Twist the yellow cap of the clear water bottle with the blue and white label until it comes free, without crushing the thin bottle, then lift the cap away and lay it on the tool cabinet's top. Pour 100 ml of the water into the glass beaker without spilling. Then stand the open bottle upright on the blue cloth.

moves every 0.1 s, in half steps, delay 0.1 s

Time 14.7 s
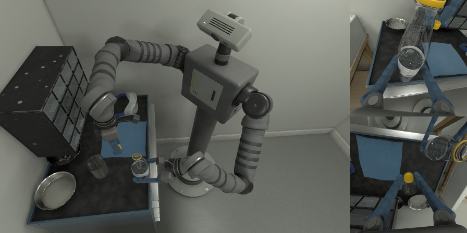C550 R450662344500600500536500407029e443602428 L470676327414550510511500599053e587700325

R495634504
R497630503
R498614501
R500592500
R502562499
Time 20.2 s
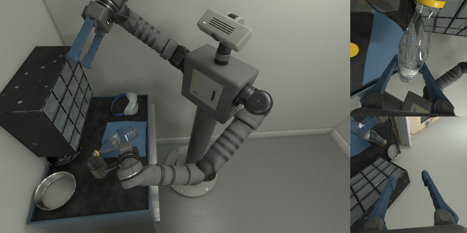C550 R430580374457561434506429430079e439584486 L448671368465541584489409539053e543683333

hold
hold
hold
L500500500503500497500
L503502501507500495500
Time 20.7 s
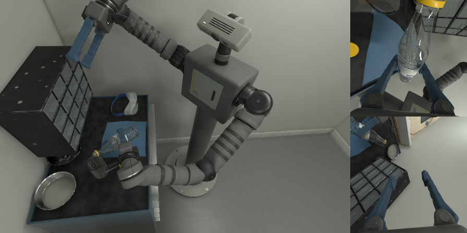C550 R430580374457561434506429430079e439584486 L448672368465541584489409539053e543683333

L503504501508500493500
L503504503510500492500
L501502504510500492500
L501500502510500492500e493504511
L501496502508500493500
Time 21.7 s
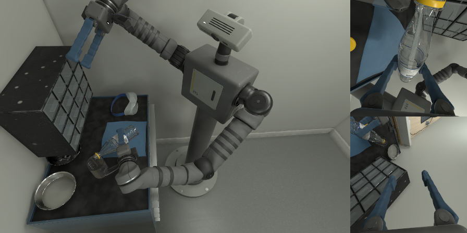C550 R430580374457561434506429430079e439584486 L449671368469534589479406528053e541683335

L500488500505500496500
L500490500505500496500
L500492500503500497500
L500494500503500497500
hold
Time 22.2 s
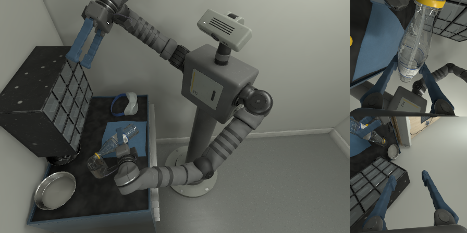C550 R430580374457561434506429430079e439584486 L449669368470532590476406525053e540682335

L500496500
hold
hold
hold
hold
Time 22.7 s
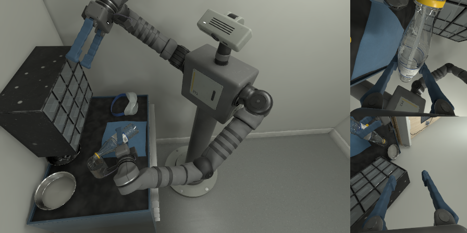C550 R430580374457561434506429430079e439584486 L449668368470531590476406524053e540682335

hold
hold
hold
hold
hold
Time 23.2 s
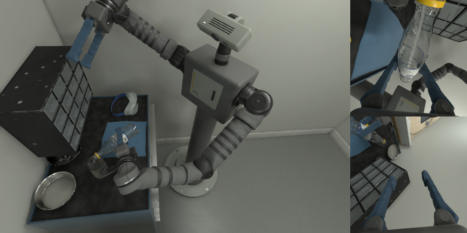C550 R430580374457561434506429430079e439584486 L449668368470531590476406524053e540682335

hold
hold
hold
hold
hold
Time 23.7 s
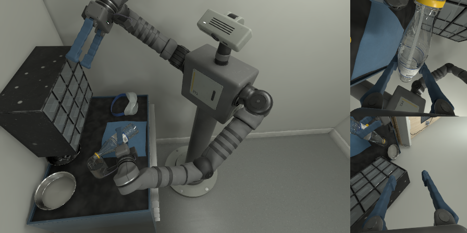C550 R430580374457561434506429430079e439584486 L449668368470531590476406524053e540682335

hold
L500498500502500499500
hold
L500496500
hold
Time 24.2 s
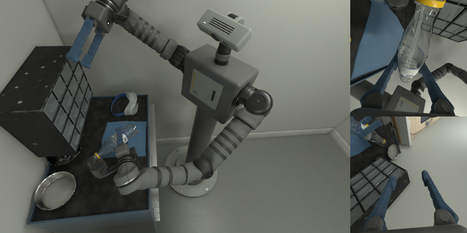C550 R430580374457561434506429430079e439584486 L449668368470531590475406524053e540682335

hold
hold
hold
hold
hold
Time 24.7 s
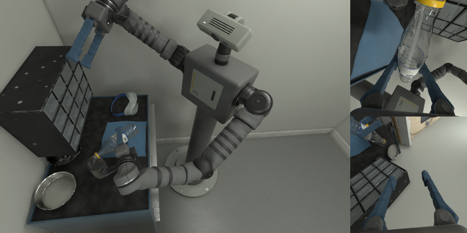C550 R430580374457561434506429430079e439584486 L449668368470530590475406523053e540682335

hold
hold
hold
hold
hold
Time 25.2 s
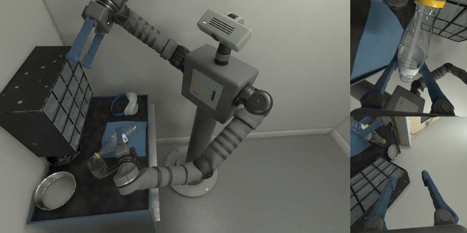C550 R430580374457561434506429430079e439584486 L449668368470530590475406524053e540682335

hold
hold
hold
hold
hold
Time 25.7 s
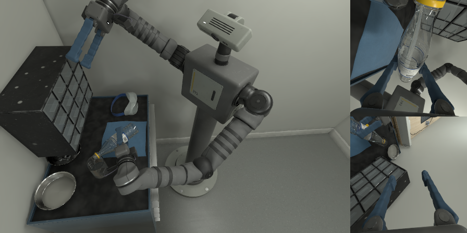C550 R430580374457561434506429430079e439584486 L449668368470530590475406524053e540682335

hold
hold
hold
L500500500
L500506500497500503500
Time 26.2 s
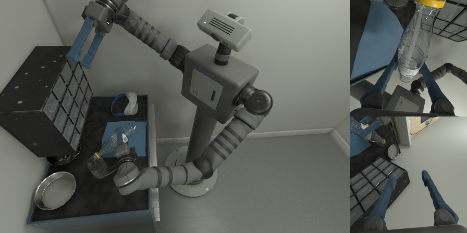C550 R430580374457561434506429430079e439584486 L449668368470530590475406524053e540682335

L500514500492500507500
L500522500485500512500
L499526498480500516500
L499516496477500519500
L498504494479500518500
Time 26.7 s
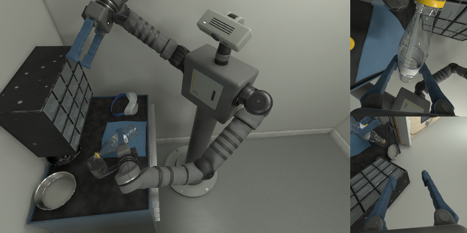C550 R430580374457561434506429430079e439584486 L449672368468536588482407532053e542683334

L499494496486500514500
hold
hold
hold
hold
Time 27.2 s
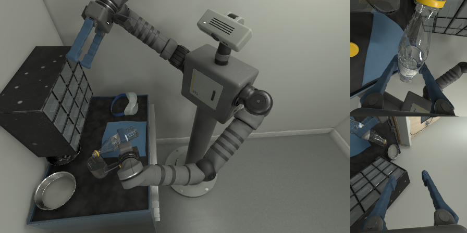C550 R430580374457561434506429430079e439584486 L448671367465540584489409539053e543683333

hold
hold
hold
hold
hold
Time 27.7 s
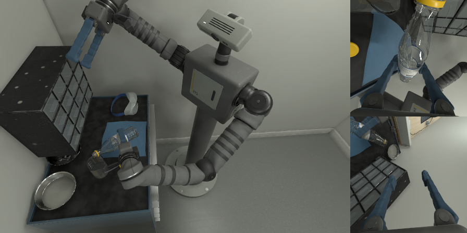C550 R430580374457561434506429430079e439584486 L448671367465540585489409539053e543683333

L501498502498500501500
L501496504495500504500
L504494505488500509500
L505490507482502515500
L503486509476502522500e506504498
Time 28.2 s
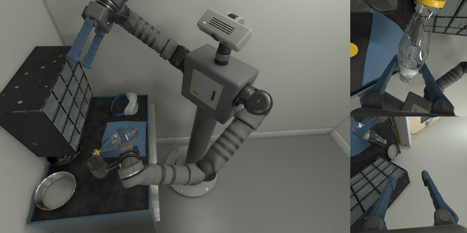C550 R430580374457561434506429430079e439584486 L449671368464543583491410543053e544683333

L502484512473502525500
L499482515470500528500
L497484516468500529500
L493484515469500531500
L489488517469502531500
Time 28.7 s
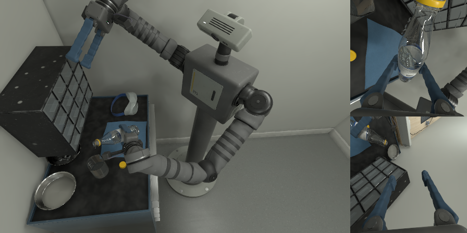C550 R430580374457561434506429430079e439584486 L449668371455552573508421561053e545684332

L485490516469502531500
L482496515466502530500e500506504
L480502514466500530500
L481508513466500530500
L483516511469500531500
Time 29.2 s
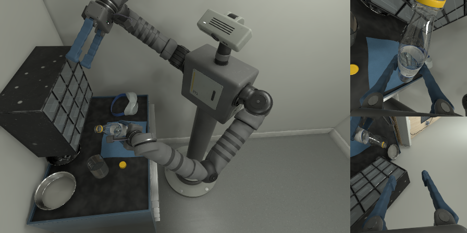C550 R430580374457561434506429430079e439584486 L445667374443557560524442578053e545685332

L486520507469500531500
L489522504469500531500e526520497
L491524503466500530500e531516486
L492524501466500530500e534516488
L494524500466502530500
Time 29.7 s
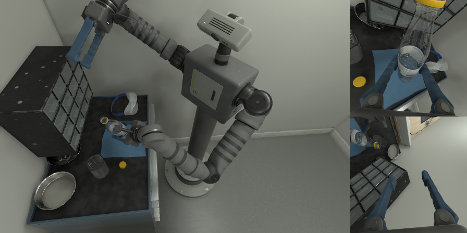C550 R430580374457561434506429430079e439584486 L442672376430556545534470589053e551689331

L496524501468502529500
L496524500468500529500
L498532501476500522500
L498538501486500514500
L500536500494500507500
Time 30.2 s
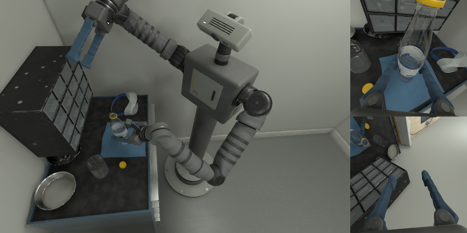C550 R430580374457561434506429430079e439584486 L441677376420550534538497593053e558695332

L498526501
L500516500
hold
hold
hold
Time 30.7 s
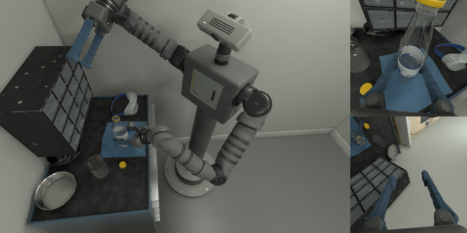C550 R430580374457561434506429430079e439584486 L441682376419548533538500593053e560698334

L500502500500500500540
L500502500500500500540
L500502500500500500540
L501502502499500498540
hold
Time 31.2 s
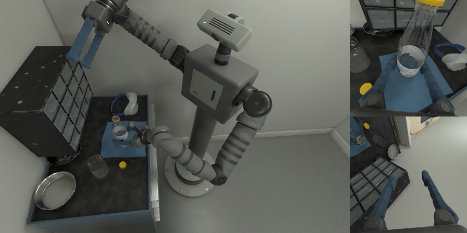C550 R430580374457561434506429430079e439584486 L441682376419548533538500593090e560698334

hold
L500498500
L505494496
L514490493
L532478488
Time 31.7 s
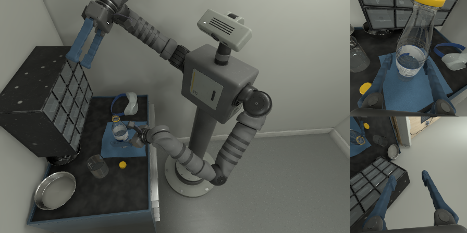C550 R430580374457561434506429430079e439584486 L441682376419549533538500593095e560697333

L547464483
L561444480e525484465
L571428478
L574416481
L570412483
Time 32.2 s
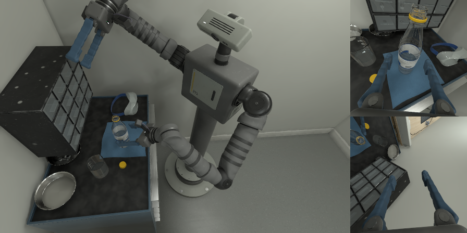C550 R430580374457561434506429430079e439584486 L453672372419549533538500593095e565693325

L560416489
L548428491
L535446496
L523464498
L511480500
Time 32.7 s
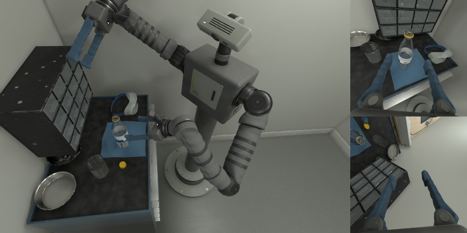C550 R430580374457561434506429430079e439584486 L464656370419549533538500593095e566684318

hold
hold
hold
hold
hold
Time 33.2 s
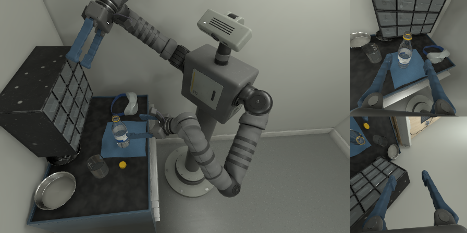C550 R430580374457561434506429430079e439584486 L465654370419549533538500593095e565683317

hold
hold
hold
hold
hold
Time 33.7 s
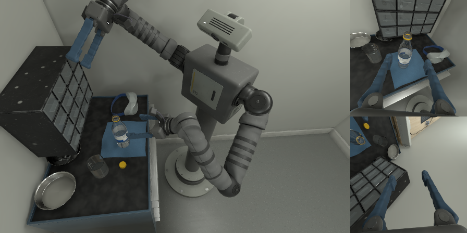C550 R430580374457561434506429430079e439584486 L465654370419549533538500593095e565684317

hold
hold
hold
hold
hold
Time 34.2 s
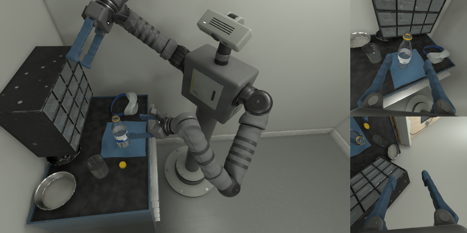C550 R430580374457561434506429430079e439584486 L465654370419549533538500593095e565684317

hold
hold
hold
hold
hold
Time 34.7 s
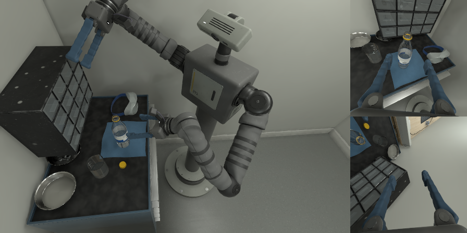C550 R430580374457561434506429430079e439584486 L465654370419549533538500593095e565684317

done
